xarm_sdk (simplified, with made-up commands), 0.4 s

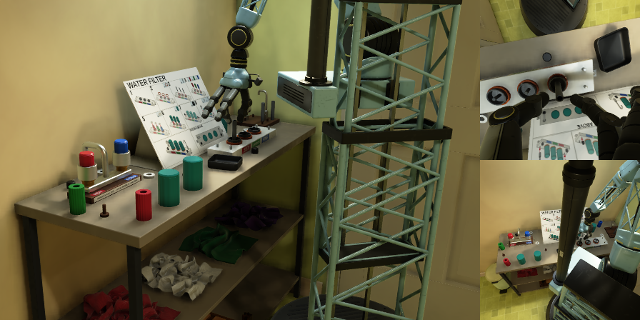R 407 306 976, -5 6 -100, -58 81 8, 39, tips 0 -32 176, 30 123 158, 0 30 178, -30 123 158. Camera -1373 762 1400, 92 -25 -30, -25 -97 3
arm.set_servo_cartesian([406.8, 305.9, 975.5, 175.6, -0.2, -144.6])
arm.set_gripper_position(215)
arm.move_thumb(0.0, -32.3, 175.7)
arm.move_index(30.3, 123.1, 158.0)
arm.move_middle(0.0, 29.6, 178.3)
arm.move_ring(-30.3, 122.8, 158.2)

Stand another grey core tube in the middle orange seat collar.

arm.set_servo_cartesian([477.2, 257.3, 1009.0, 175.3, 1.6, -150.8])
arm.set_gripper_position(222)
arm.move_thumb(0.0, -33.2, 175.7)
arm.move_index(30.3, 123.6, 157.8)
arm.move_middle(0.0, 30.4, 178.3)
arm.move_ring(-30.3, 123.8, 157.4)
